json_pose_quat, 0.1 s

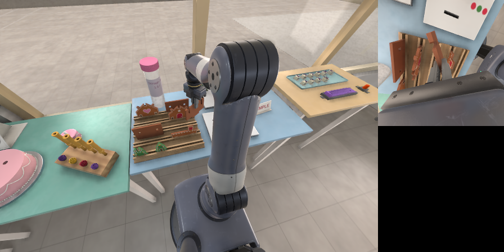R 492 -17 190, -7 -4 -100, -85 -52 8, 7. Base. Head -14 53. Camera 13 136 668, 58 -15 -80, -24 -97 0
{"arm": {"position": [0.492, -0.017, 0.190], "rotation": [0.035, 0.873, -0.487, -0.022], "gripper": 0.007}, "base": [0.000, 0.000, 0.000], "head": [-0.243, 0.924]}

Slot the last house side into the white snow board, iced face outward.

{"arm": {"position": [0.488, -0.040, 0.190], "rotation": [0.031, 0.911, -0.411, -0.016], "gripper": 0.005}}
